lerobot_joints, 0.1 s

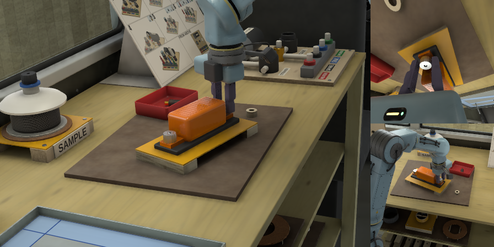R joints 23 22 0 102 -18 65 -102, 501 -185 926, 0 0 -100, -88 48 0, 27. Torso joints 395. Camera 97 807 1331, 42 -83 -38, -90 -43 -6
{"j1.pos": 22.9, "j2.pos": 22.0, "j3.pos": 0.2, "j4.pos": 101.9, "j5.pos": -17.9, "j6.pos": 65.5, "j7.pos": -101.9, "grip.pos": 37, "t1.pos": 394.6}

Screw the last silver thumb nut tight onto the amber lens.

{"j1.pos": 28.1, "j2.pos": 22.4, "j3.pos": 6.0, "j4.pos": 101.6, "j5.pos": -20.6, "j6.pos": 65.7, "j7.pos": -126.3, "grip.pos": 52, "t1.pos": 394.6}
